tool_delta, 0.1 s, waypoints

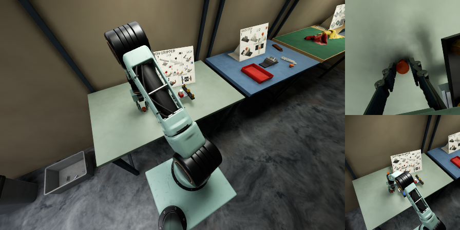R -217 683 540, 0 100 0, 91 0 41, 35. Base. Head -27 55. Camera 719, 0 82 57, 100 0 0

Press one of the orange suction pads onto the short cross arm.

R500500500500500501475 B499499500 E504498
